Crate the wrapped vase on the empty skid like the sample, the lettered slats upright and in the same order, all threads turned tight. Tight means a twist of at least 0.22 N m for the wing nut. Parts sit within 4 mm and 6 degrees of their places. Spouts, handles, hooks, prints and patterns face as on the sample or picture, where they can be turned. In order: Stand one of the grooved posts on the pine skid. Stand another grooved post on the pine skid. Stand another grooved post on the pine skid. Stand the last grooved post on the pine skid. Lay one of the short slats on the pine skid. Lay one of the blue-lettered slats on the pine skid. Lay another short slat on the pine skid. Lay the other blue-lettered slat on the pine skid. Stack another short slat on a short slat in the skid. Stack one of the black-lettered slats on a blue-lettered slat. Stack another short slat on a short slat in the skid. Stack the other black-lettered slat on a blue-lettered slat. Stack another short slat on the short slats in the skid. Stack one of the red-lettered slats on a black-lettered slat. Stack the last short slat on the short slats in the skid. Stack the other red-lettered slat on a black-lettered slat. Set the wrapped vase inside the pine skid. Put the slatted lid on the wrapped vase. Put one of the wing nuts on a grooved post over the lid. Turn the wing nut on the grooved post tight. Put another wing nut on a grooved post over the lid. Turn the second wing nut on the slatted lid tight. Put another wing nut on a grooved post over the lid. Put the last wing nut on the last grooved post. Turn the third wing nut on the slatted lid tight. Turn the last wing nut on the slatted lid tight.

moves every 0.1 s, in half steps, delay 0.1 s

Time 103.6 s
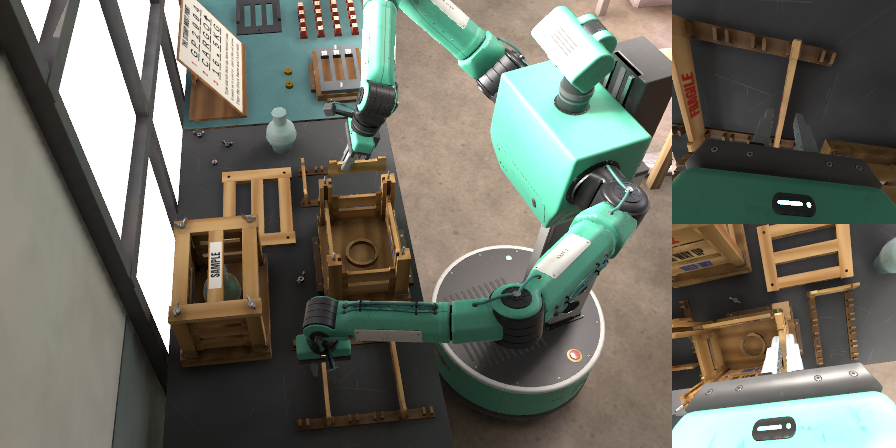C551 R502815544466594497490500599008e529738635 L490856427500600500401500489030e583788422

R502524500e494504491
R504516501
R504512501
R502510502
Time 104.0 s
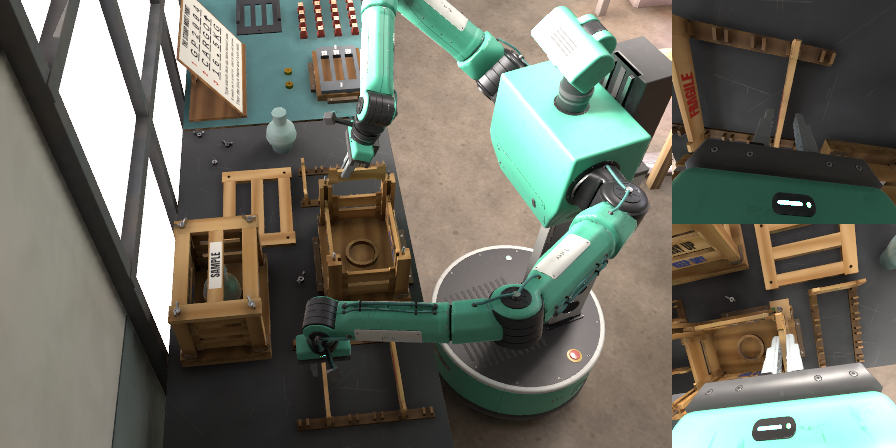C551 R502820544466594497490500599008e528739634 L490856427500600500401500489030e583788422

hold
hold
hold
R502518500 L504512501
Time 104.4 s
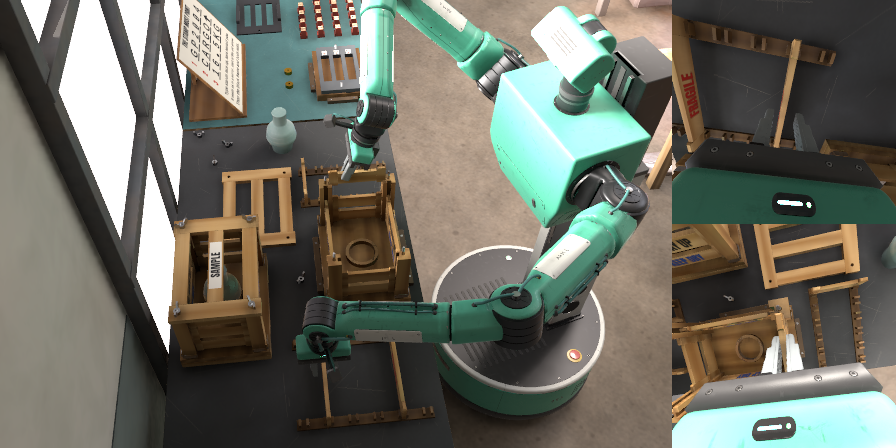C551 R502822544466594497490500599008e528739634 L490856427500600500401500489030e583788422

R502538500 L502528500
R502542500 L500540500e490518508
R502534500 L500540500
R502526502 L504532501
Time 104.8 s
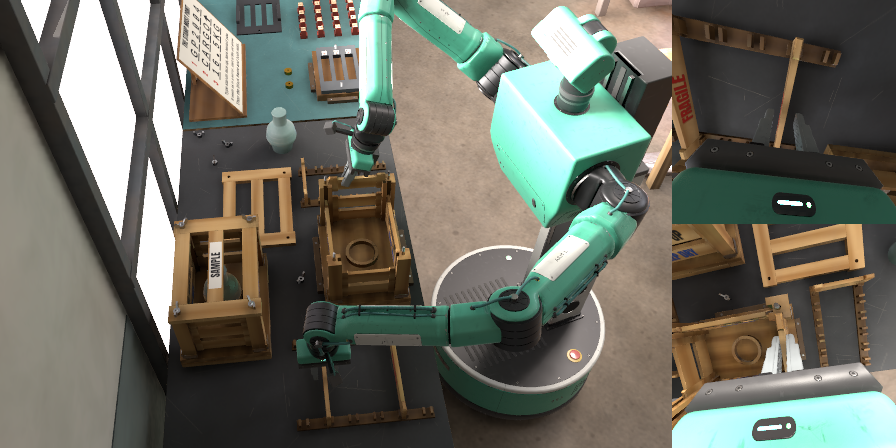C551 R502829544466594497490500599008e525742632 L490863427500600500401500489030e582791422

R504520503 L504522501
L502508500
R502502500
hold
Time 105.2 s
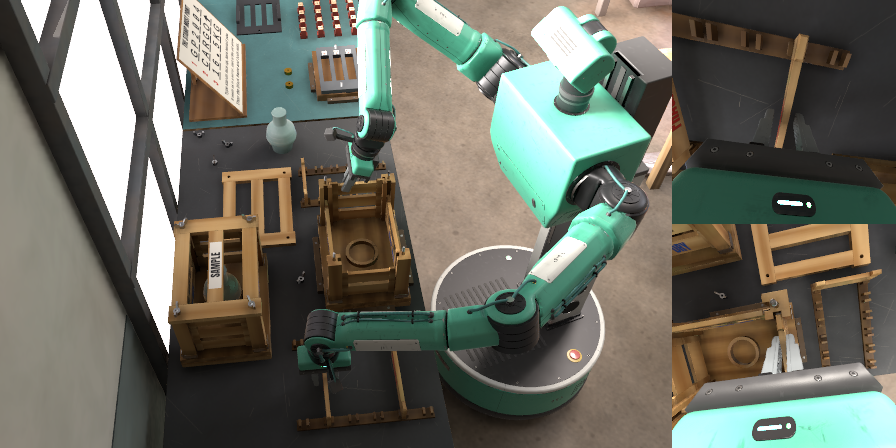C551 R502832544466594497490500599008e525743631 L490867426500600500401500489030e582793422

hold
R502502502500500500516 L502500502500500500470
hold
L502498500
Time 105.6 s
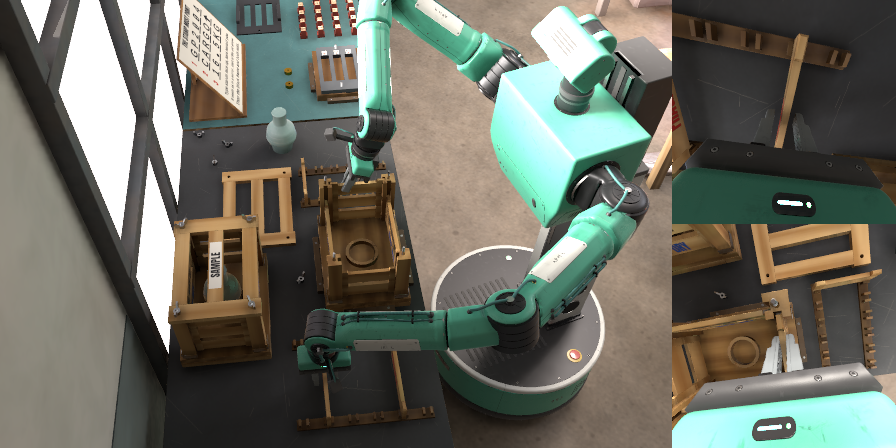C551 R502833544466594497490500599023e524744631 L490867427500600500401500489009e582793422

hold
hold
hold
R502474500500498500500 L502476502
R497454504500494500500e513486515 L502452502
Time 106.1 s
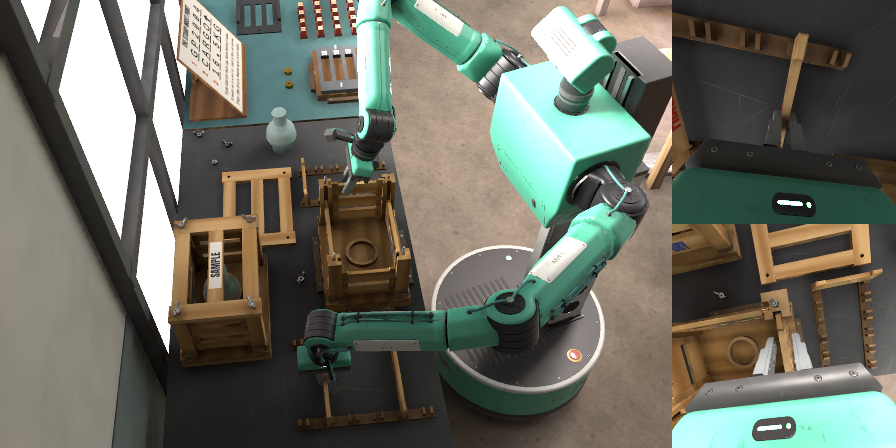C551 R502832544466594497490500599024e525743632 L490867427500600500401500489008e582792422

R477450524500474502500e514500550 L504424501
R456462544500454500500e507528583 L504404501
R443484558498440500500e504552597 L503392507
R441504559498432500504 L502394511
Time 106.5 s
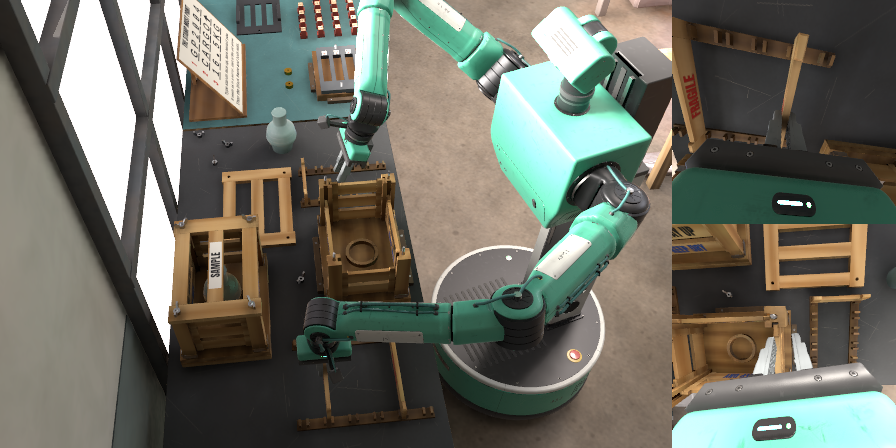C551 R497824549467594491471499596024e528744642 L490853426500600500401500489008e583786422

R443516558500430500500 L502398519e494452517
R448522553500430500500 L503402533
R453530548500428502500 L505414554
R458540546500428502500 L505432575
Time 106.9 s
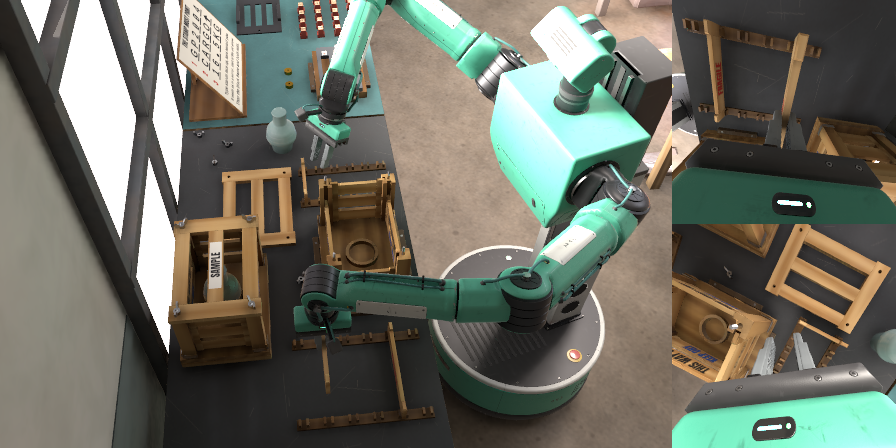C551 R482827562479594473423501564028e529763664 L490828432500600500401500489008e584773425

R465556542500428500500e492554519 L506452591e485470525
R472568535500430500500 L506468599e482474529
R481574523500436502500 L506478601e479482530
R491576514500444502500 L506484601e475486534
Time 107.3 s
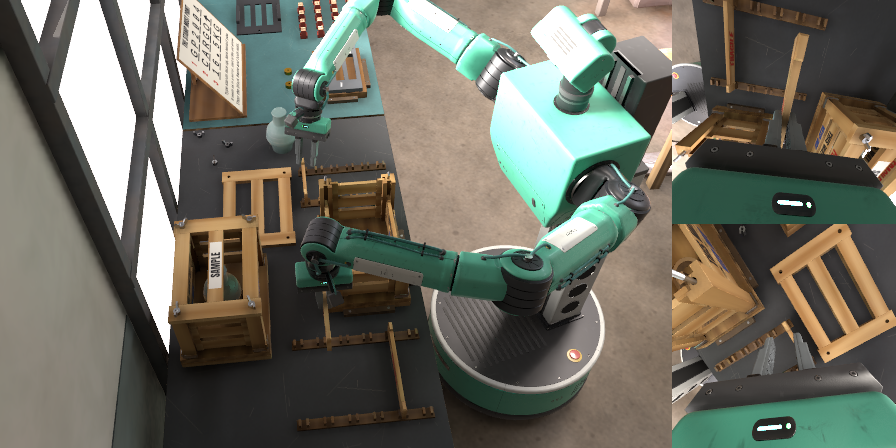C551 R475841571495594466401501516028e527774667 L491818453500600500401500489008e581766430

R498560508502460502500 L505486603
R504540503502476502500 L507484604
R504518499 L507484604e470488545
R504502499500498500500 L507484604e469486549
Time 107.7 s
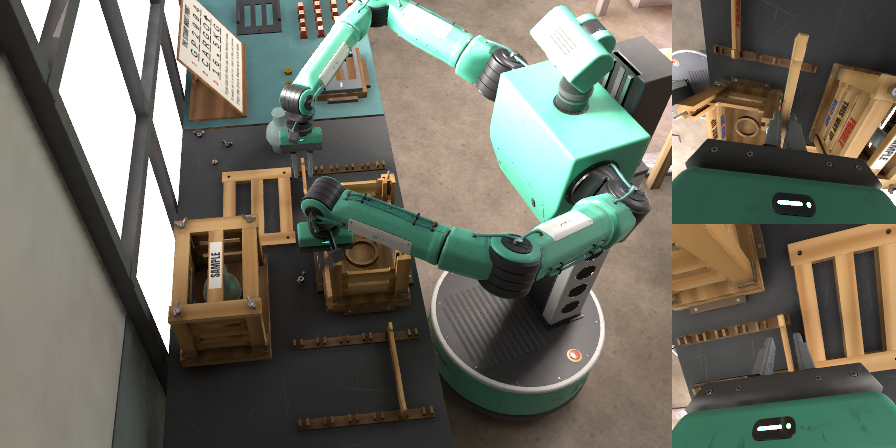C551 R474853573504594466401500489028e524780666 L491815476500600500401500489008e576763438

L505484603e469488553
L506488601e468492555
L507492595e471494553
L505494583e473496550
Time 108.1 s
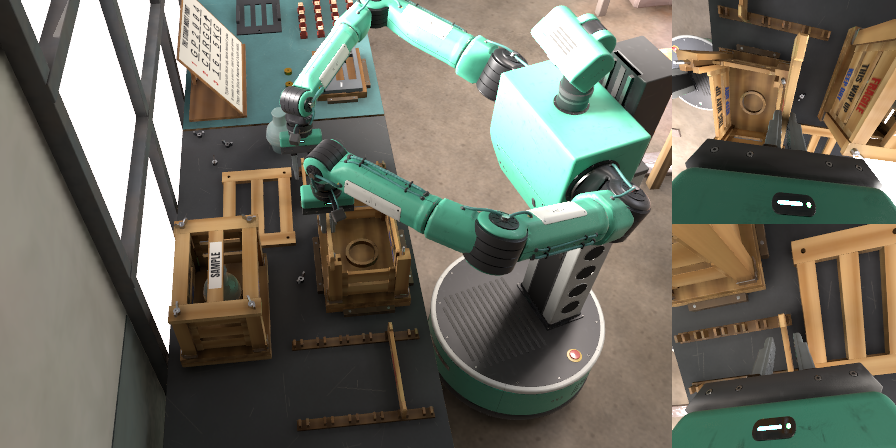C551 R474853573504594466401500489028e524779666 L492813496500600500401500489008e571761446

L504502558
R502498498 L505508536
L505506515
L504500503
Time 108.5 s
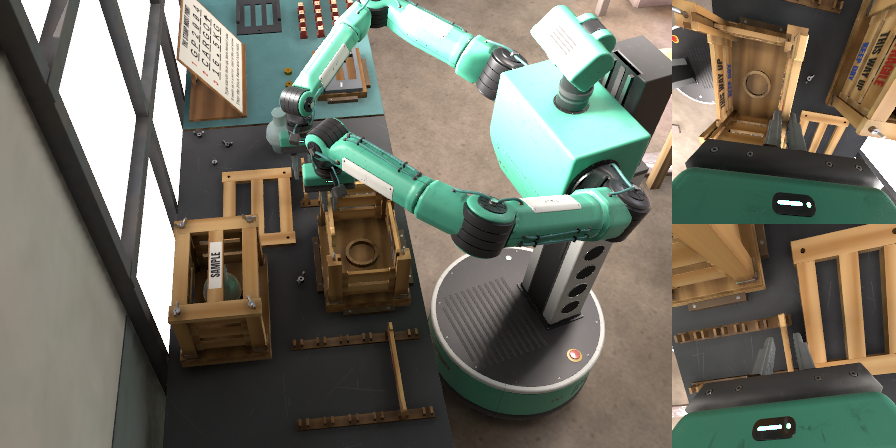C551 R474853573504594466401500489028e524779665 L492814510500600500401500489008e567760454

hold
hold
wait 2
R503496496 L503498496
hold
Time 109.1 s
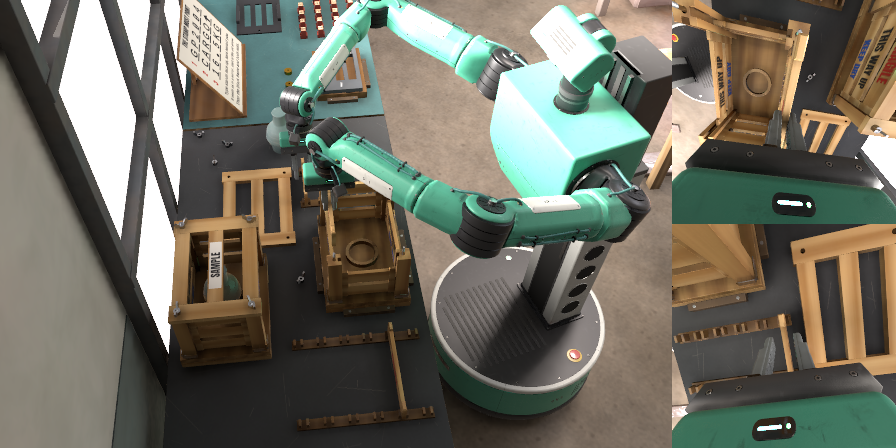C551 R474853573504594466401500489028e524779665 L492814510500600500401500489008e567760454

hold
hold
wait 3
L502514498
L502530498
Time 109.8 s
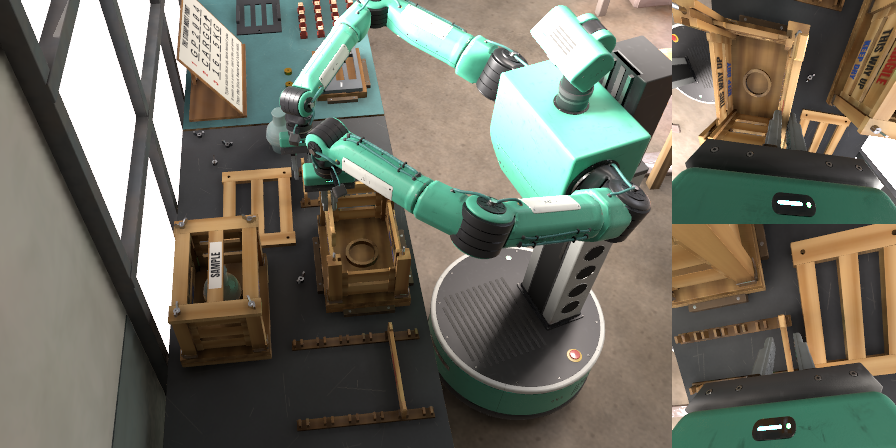C551 R474853572504594466401500489028e524779665 L492814510500600500401500489008e567760454

L502536498
L502532498
L502522498
L504514499e495506505
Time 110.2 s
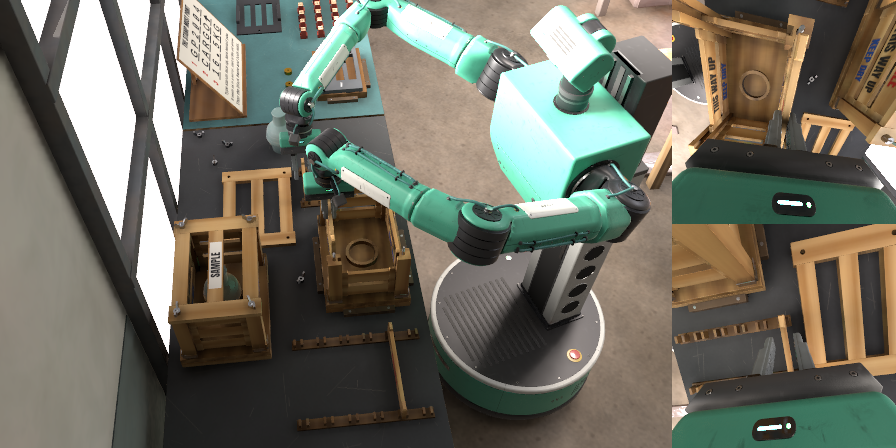C551 R474853572504594466401500489028e524779665 L492822510500600500401500489008e566764453

L504510499e494502507
L502508498
L502506498500500500500
hold
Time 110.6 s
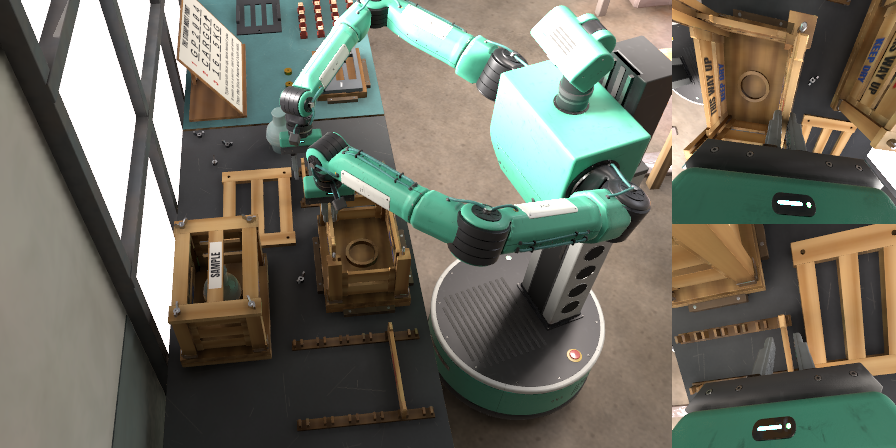C551 R474853572504594466401500489028e524779665 L492824510500600500401500489008e566765453

hold
hold
R504512499 L504518499
R503528496 L502538498
R503540496 L500540498
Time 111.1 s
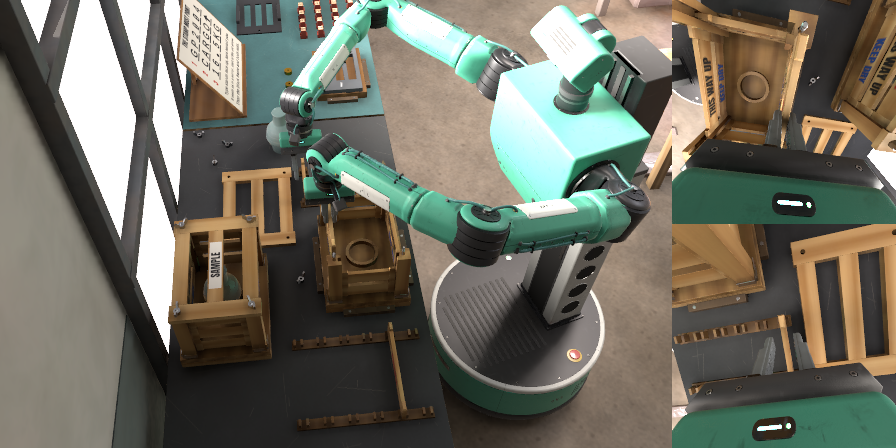C551 R474854572504594466401500489028e524780665 L493826510500600500401500489008e566766452

R502540498 L502532498
R502532500 L504526499500500500500
R502520500 L504518499
R504510501 L504510499
